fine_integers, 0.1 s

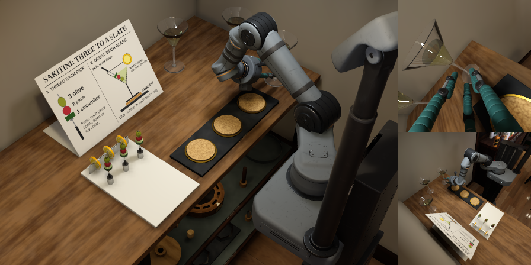R 478 -420 84, -8 -83 -55, -99 12 -5, 36. Camera -268 945 1369, 42 -54 -73, -78 -62 1
47847,-41957,8394,14908,-17343,8623,3606

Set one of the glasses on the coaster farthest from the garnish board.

48069,-42544,8594,15760,-15937,9130,3608
